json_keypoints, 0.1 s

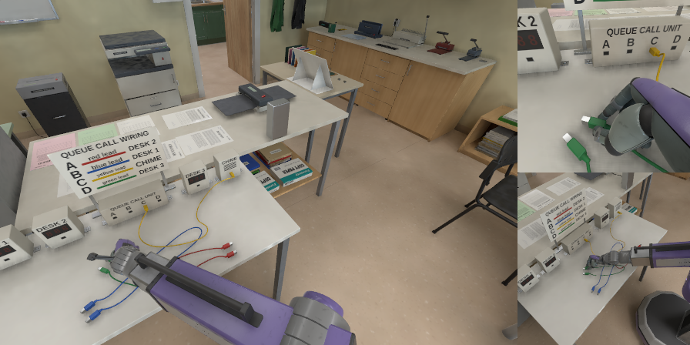R 690 280 15, 27 54 -80, 85 -52 -6, 0, tips 15 40 121, 17 63 122, 6 35 83, -8 30 73, -17 31 64. Base. Camera 23 122 828, 60 -45 -66, -60 -80 0
{"arm": {"points": [657.8, 214.8, 111.0, 681.5, 284.9, 16.0, 698.5, 274.5, 14.7], "thumb": [15.3, 40.4, 121.0], "index": [16.7, 63.0, 122.2], "middle": [6.5, 35.1, 83.4], "ring": [-7.9, 29.8, 72.8], "little": [-16.8, 31.1, 64.4]}, "base": [0.0, 0.0, 0.000]}

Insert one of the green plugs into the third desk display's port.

{"arm": {"points": [657.8, 214.2, 112.0, 681.5, 284.3, 17.0, 698.7, 273.8, 15.7], "thumb": [17.3, 56.5, 113.8], "index": [18.7, 46.7, 117.5], "middle": [6.5, 33.4, 80.2], "ring": [-7.9, 28.8, 68.8], "little": [-15.8, 30.1, 60.5]}}
